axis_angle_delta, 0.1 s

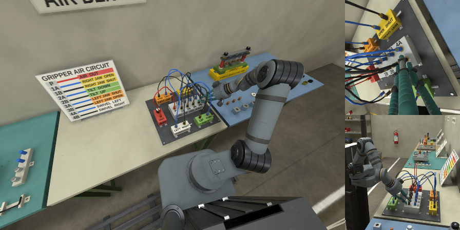R 516 -173 96, 41 48 -78, 41 -86 -31, 25. Base. Head -13 55. Camera 10 153 714, 56 -13 -82, -22 -98 0

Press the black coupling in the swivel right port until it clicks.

position: 0.0 0.0 -0.1; rotation: 0.68 0.67 0.31 0.1; gripper: 2.5
base: 0.0 0.0 0.0
